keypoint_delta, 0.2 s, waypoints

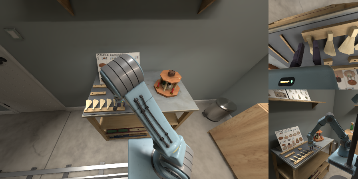R -109 598 389, 0 100 -6, -100 0 -6, 26. Base. Camera 660, 0 73 68, 100 0 0

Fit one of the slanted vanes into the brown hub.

R502515499500500500500500500
